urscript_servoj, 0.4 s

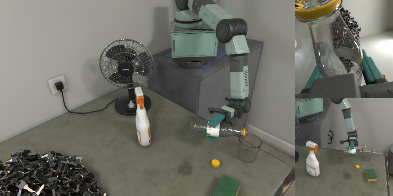R joints -27 98 -7 61 73 -75 -106, 639 24 121, 76 -65 -2, -1 -4 100, 61. Camera 1292 -132 716, -83 -11 -55, -8 99 -8
servoj([-0.4736, 1.7116, -0.1237, 1.0614, 1.2668, -1.3143, -1.8483])
rq_move(89)

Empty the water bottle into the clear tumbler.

servoj([-0.4864, 1.7200, -0.1422, 1.0469, 1.2757, -1.3448, -1.9310])
rq_move(104)
